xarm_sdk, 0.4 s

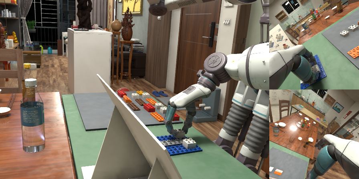R 639 -187 513, 0 0 -100, 100 0 0, 119, tips 21 -14 152, 30 130 154, 6 130 155. L 453 277 42, 2 1 -100, -98 -19 -2, 25, tips 22 -37 153, 33 -82 155, 9 -82 154. Camera 779 1088 398, -19 -95 -25, -98 18 5
right.set_servo_cartesian([639.2, -187.0, 513.1, -179.9, 0.2, 90.0])
right.set_gripper_position(850)
right.move_thumb(21.3, -13.6, 151.9)
right.move_index(30.0, 129.6, 153.6)
right.move_middle(5.7, 130.3, 154.5)
left.set_servo_cartesian([452.6, 277.3, 41.7, -178.7, 0.4, -79.3])
left.set_gripper_position(181)
left.move_thumb(21.6, -36.6, 152.8)
left.move_index(33.0, -82.4, 154.7)
left.move_middle(8.5, -82.4, 154.2)

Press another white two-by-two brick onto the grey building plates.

right.set_servo_cartesian([639.7, -187.3, 512.8, -179.9, 0.2, 90.0])
left.set_servo_cartesian([448.9, 278.4, 38.9, -176.7, -0.4, -80.3])
left.set_gripper_position(75)
left.move_thumb(23.9, -64.4, 142.9)
left.move_index(31.6, -67.5, 150.6)
left.move_middle(8.1, -68.8, 149.3)
